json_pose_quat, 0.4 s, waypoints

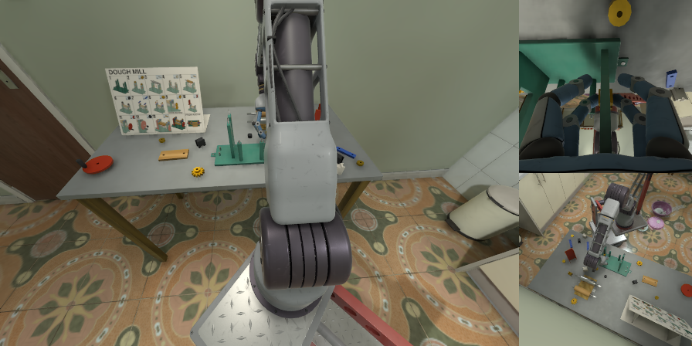R 633 -354 79, -39 41 -82, -73 -68 0, 36, tips 18 -26 147, 18 26 147, -18 16 150, -18 -16 150. Base. Head -51 47. Camera 291 128 480, 43 -53 -73, -78 -62 0
{"arm": {"position": [0.633, -0.354, 0.079], "rotation": [0.119, -0.877, 0.379, 0.271], "gripper": 0.036, "thumb": [0.018, -0.026, 0.147], "index": [0.018, 0.026, 0.147], "middle": [-0.018, 0.016, 0.150], "ring": [-0.018, -0.016, 0.150]}, "base": [0.000, 0.000, 0.000], "head": [-0.898, 0.817]}

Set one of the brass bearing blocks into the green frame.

{"arm": {"position": [0.633, -0.353, 0.072], "rotation": [0.122, -0.875, 0.377, 0.277], "gripper": 0.035, "middle": [-0.018, 0.003, 0.146], "ring": [-0.018, -0.003, 0.146]}, "head": [-0.895, 0.817]}
